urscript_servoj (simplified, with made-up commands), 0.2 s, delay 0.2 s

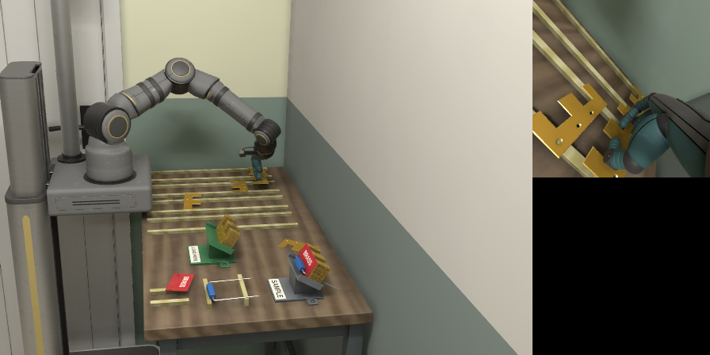R joints -36 61 -50 87 -94 -79 48, 514 112 884, 2 0 -100, 1 100 0, 10, tips 14 23 91, 15 54 92, 6 38 53. Torso joints 592. Base. Camera 157 -1789 1626, 19 92 -36, 98 -19 3
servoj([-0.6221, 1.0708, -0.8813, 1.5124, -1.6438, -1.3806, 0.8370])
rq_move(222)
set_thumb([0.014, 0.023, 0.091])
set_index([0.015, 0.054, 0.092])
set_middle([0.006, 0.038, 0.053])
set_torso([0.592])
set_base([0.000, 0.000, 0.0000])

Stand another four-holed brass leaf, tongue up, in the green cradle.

servoj([-0.6304, 1.0211, -0.8978, 1.6151, -1.5874, -1.3165, 0.8218])
rq_move(255)
set_thumb([0.015, 0.030, 0.088])
set_index([0.016, 0.047, 0.089])
set_middle([0.006, 0.038, 0.052])
